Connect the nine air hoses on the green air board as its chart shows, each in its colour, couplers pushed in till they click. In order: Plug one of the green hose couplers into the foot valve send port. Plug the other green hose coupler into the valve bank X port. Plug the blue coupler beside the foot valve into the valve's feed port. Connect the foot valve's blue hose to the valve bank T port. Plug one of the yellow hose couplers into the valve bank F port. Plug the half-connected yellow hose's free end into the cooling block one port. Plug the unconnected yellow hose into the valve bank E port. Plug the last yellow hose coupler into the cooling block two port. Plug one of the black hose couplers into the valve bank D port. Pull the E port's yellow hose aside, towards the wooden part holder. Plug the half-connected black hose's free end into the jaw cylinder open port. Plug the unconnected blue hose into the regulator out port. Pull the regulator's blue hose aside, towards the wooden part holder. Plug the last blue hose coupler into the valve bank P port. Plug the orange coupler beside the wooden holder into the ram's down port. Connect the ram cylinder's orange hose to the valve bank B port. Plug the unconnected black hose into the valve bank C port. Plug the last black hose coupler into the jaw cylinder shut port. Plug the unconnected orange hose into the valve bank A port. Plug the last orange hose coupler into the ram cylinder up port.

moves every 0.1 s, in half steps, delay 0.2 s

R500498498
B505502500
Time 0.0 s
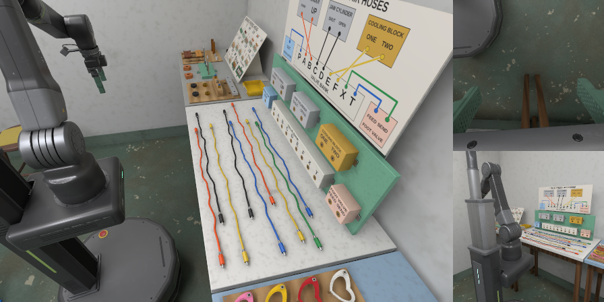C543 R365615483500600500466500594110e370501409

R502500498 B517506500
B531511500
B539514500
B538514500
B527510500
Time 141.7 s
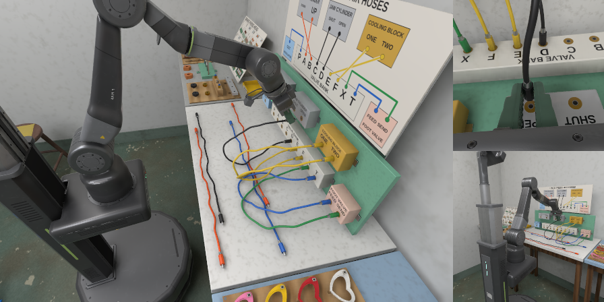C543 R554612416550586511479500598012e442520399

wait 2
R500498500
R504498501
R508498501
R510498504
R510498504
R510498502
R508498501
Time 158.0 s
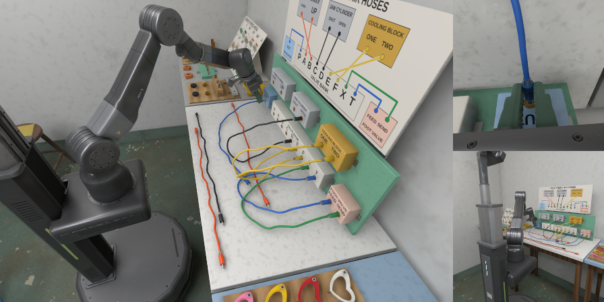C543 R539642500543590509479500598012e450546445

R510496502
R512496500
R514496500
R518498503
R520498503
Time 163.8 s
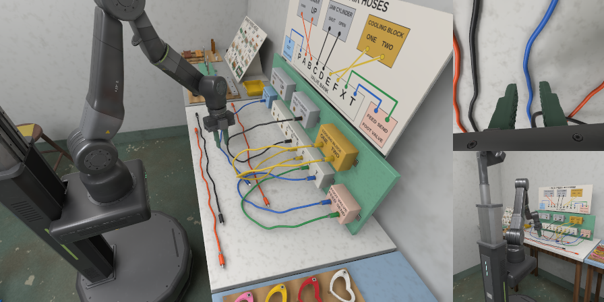C543 R495651425512597478589500547025e436522416

R499512496
R501512496
R501512496
R501510496
R501506496
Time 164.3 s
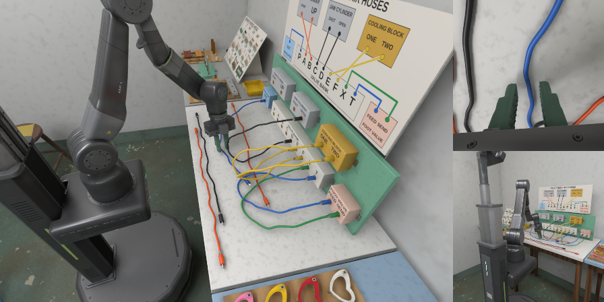C543 R496655424512597478589500546025e439524417

hold
hold
R498498500500500500475
hold
hold
hold
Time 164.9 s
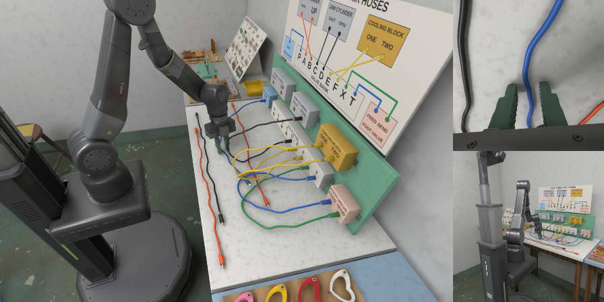C543 R496656424512597478589500546025e440524418

hold
hold
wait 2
R492484509
R484470520
R473464540500498500500
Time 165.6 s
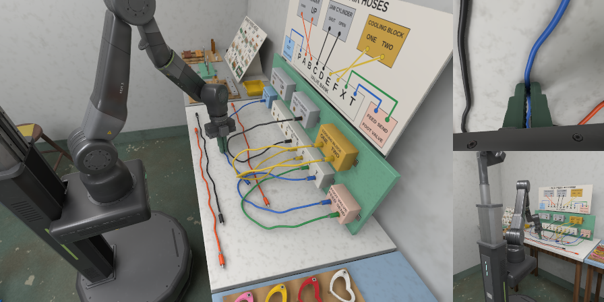C543 R495655425512597478589500546005e438524418

R464466557
R460468568
R459468572502498500500
R461468572502494502500
R463466573500494502500
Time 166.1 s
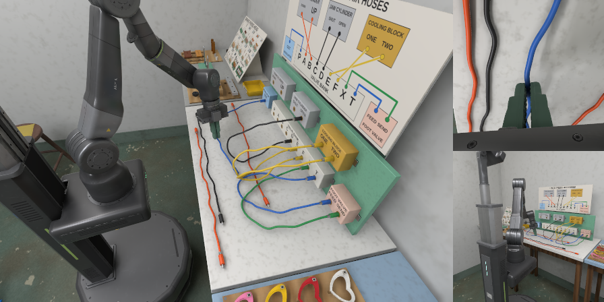C543 R486646440512597478588500548005e428520420

R467464571500492500500
R469460572502490500500
R475456571502484500500
R482452570500478500500
R491452563500472500500
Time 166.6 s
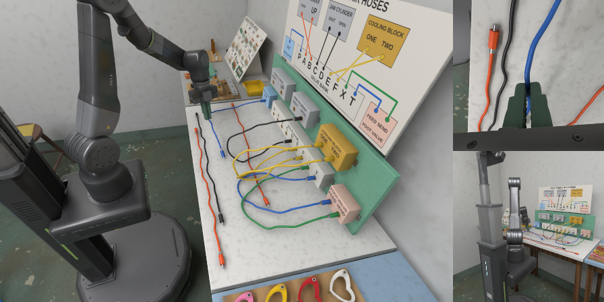C543 R478636460514597480583500556005e420519423

R499456555500466500500
R505464540502464500500
R510472526502464500500
R514480515500464500500
R515486509500462500500
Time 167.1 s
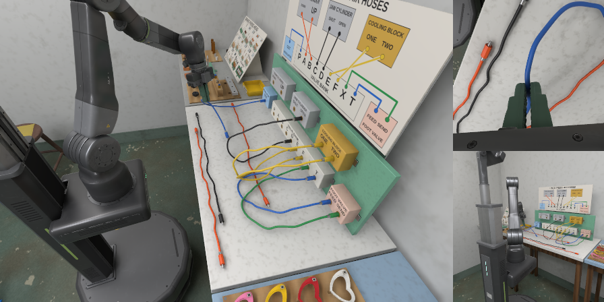C543 R478625473519597485562500579005e417518423

R517494505500462500500
R520500501500462498500
R520510500500462498500
R521520496502464500500
R524540492502466500500
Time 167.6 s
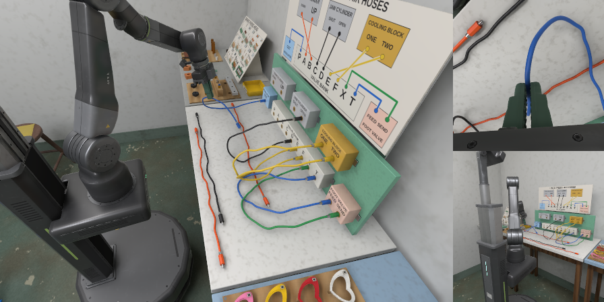C543 R483625475524597493530500595005e417518422

R526558488500466500500
R524574488500472498500
R519580487500482498500
R512578488500490500500
R510568492500494500500
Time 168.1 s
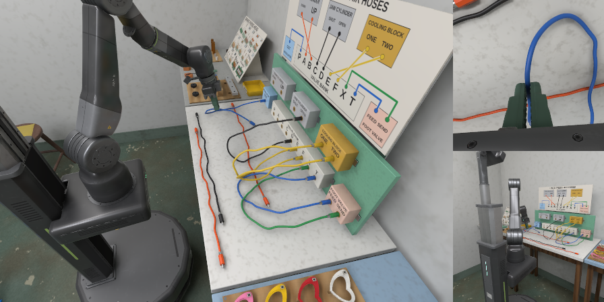C543 R489641473525597499504500600005e425522427

R505554495
R501538496
R499518496
R498504498
hold
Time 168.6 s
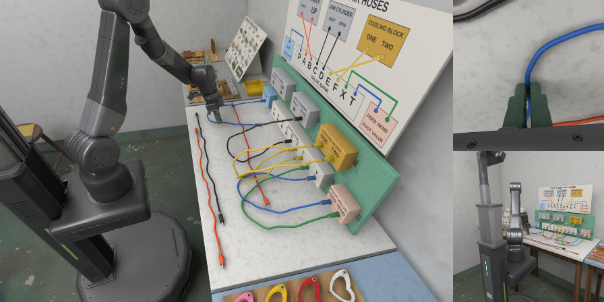C543 R490655472525597500501500600005e431528434

hold
hold
R498498498500498500520
hold
hold
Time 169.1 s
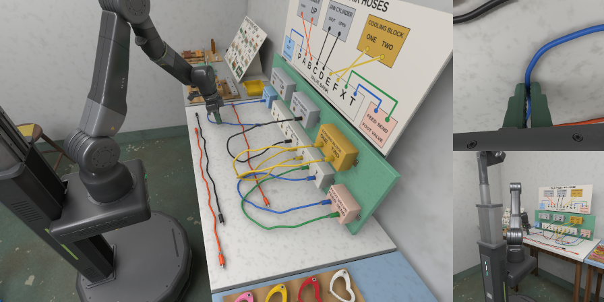C543 R490655472525597500500500600005e430528434

hold
hold
hold
hold
hold
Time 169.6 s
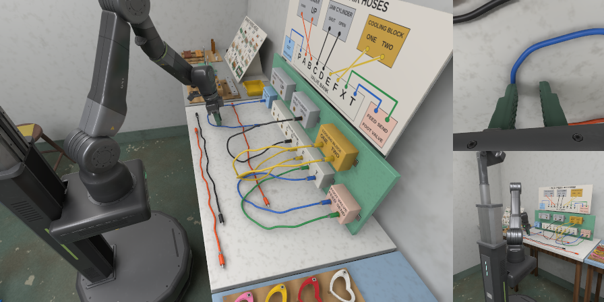C543 R490655472524597500500500600025e430527434

R500496498
R503482494500502498500
R510466488
R530458477501504494500
R555458467502506490500
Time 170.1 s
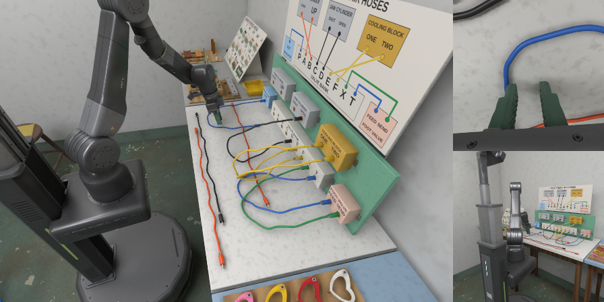C543 R491651471525597500501500600025e430526432

R570466461500508488500
R578474459498508487500
R580484459498508487500
R578492459498508487500
R572498460500508488500
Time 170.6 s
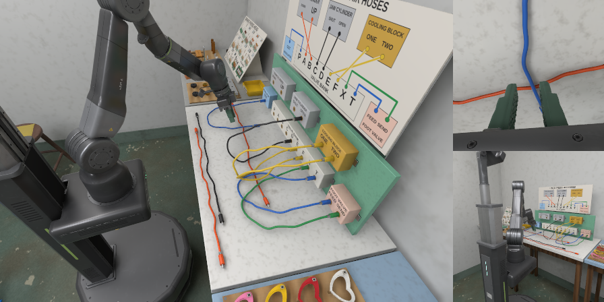C543 R510643461535594498508500600025e435525426

R563502464500506490500
R550504472499506492500
R534504482499504492500
R516502489
hold
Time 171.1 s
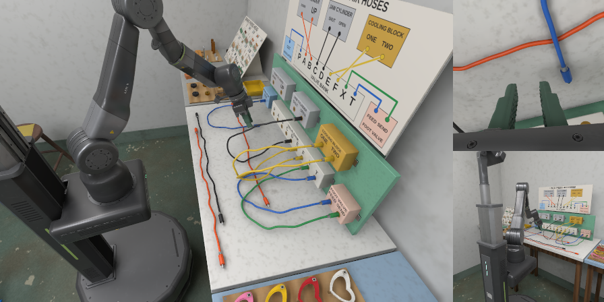C543 R526644453542591495513499599025e443528424

hold
hold
R501492518500496500500
R504486537500490500500
R503488541500480500500
R500494536500470500500
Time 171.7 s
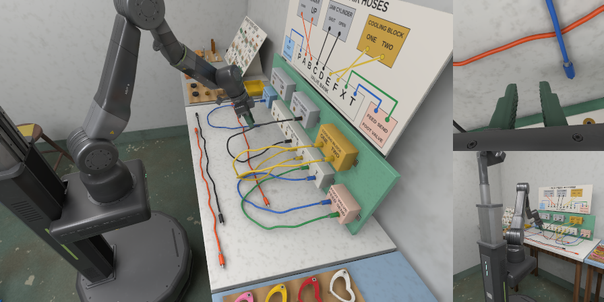C543 R527643456543590496511499599025e443529425

R500496533500466500500
R501498529500468498500
R502506521500476498500
R506514513500484500500
R505510507500490500500
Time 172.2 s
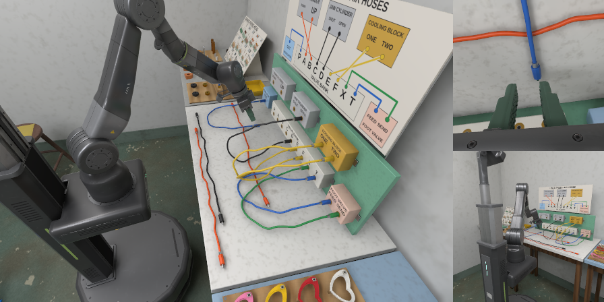C543 R527643465543590507484500599025e443529427

hold
R496496497500500500500
R498498498
hold
hold
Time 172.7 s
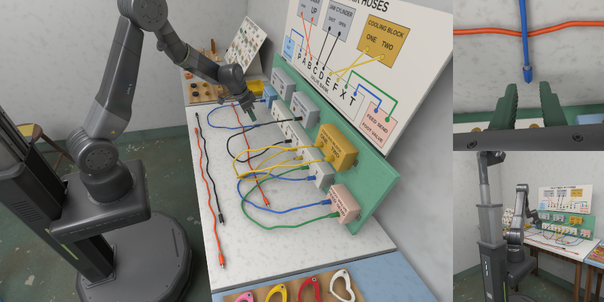C543 R528644466543590509479500598025e444530427

R498498498
R502508498
R508524499
R514534500500502500500
R514532502
R512524502
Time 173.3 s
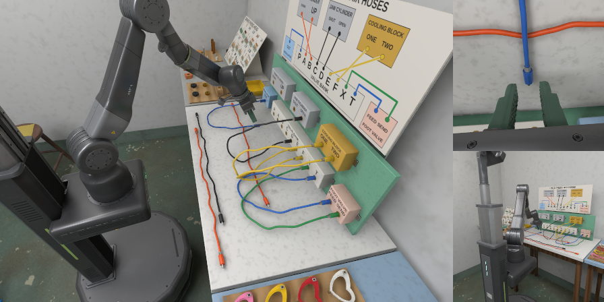C543 R530648467542590509479500598025e447533429

R508518499
R506514499
R504512501
R504508501
R502506500
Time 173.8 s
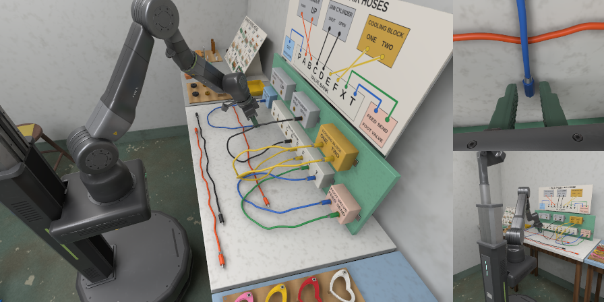C543 R533654467542590509480500598025e450537432

hold
R500500498
R500498498500500500475
hold
hold
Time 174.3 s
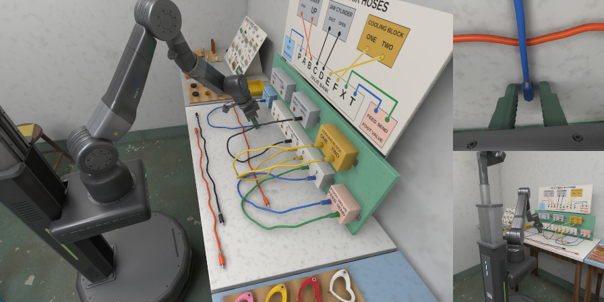C543 R533656467543590509480500598025e451538432

hold
hold
hold
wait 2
R496482497
R494464497502500498500
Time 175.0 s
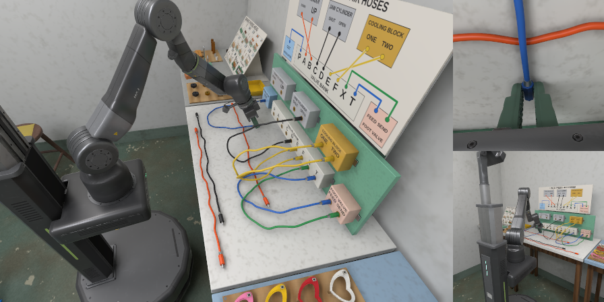C543 R533656467542590509480500598012e451538432

R498454502
R507452505500498498500
R521454508500498500500
R531460508500500502500
R535478506
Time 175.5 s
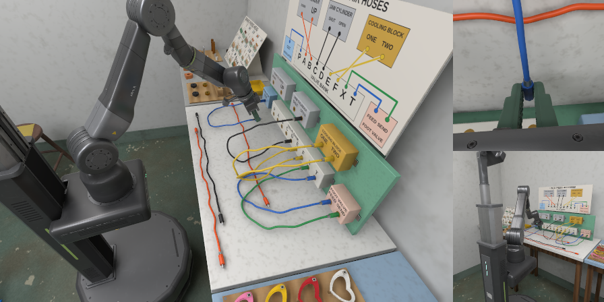C543 R535645469543590510479500598012e448533429

R532494504
R518500501
hold
hold
hold
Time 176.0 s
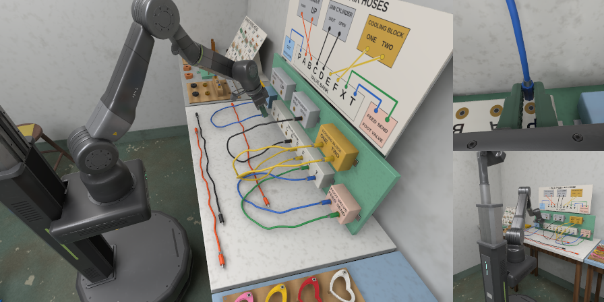C543 R541642470543590509479500598012e450536429

R504498501
R508498501
R510498500
R510498502
R510498502
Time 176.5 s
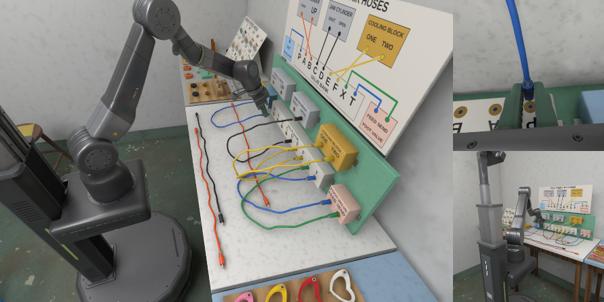C543 R543642470542590509479500598012e451536430

R510498502
R510498500
R510498500
R510498500
R510498502
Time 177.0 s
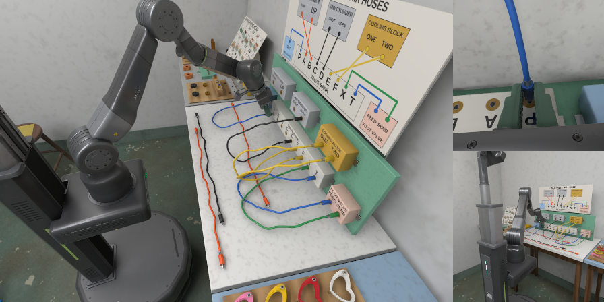C543 R546642471543590509479500598012e453538430

R512498502
R514498502
R518498503
R520500503
R522500504
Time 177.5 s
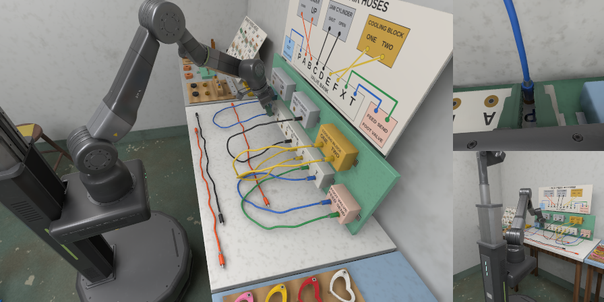C543 R547642471541591509479500598012e455539431

R522498504
R524498504
R500500500500500498500
R500500500
hold
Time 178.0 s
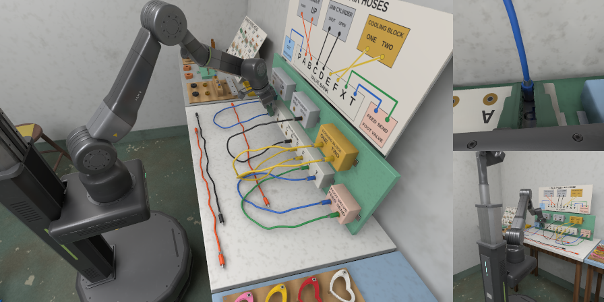C543 R549642471541591508479500598012e455540431

hold
hold
hold
R498498498
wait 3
R498498500500500500513
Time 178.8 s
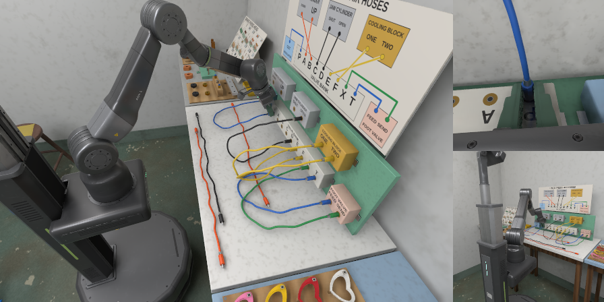C543 R549642471542591508479500598012e455540431

hold
hold
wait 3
R498494498
R492478497502496498500
R482460497502492498500
